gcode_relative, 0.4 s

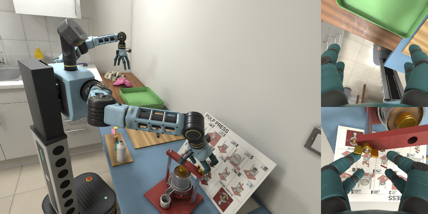R 179 -758 1024, 44 -10 -89, 22 98 0, 42, tips 19 -30 131, 19 28 131, -19 28 131, -19 -27 131. L 536 198 1132, 0 0 -100, 0 -100 0, 112, tips 19 66 131, 19 -66 131, -19 -66 131, -19 66 131. Base. Camera -354 -947 1508, 70 56 -45, 66 -75 10

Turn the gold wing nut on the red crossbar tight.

T1 G91 G1 X-9.2 Y3.7 Z-0.4 A0.0 B0.0 C0.0 S41.4
T1 M100 (thumb) 0.3 2.0 -0.4
